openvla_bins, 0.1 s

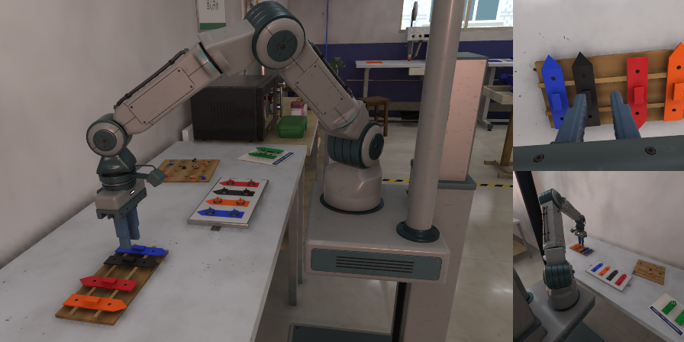R -264 140 795, 4 93 36, -21 36 -91, 25. Base. Camera 499, -3 -93 -36

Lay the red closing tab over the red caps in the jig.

120 133 119 128 128 129 59 128 128 128
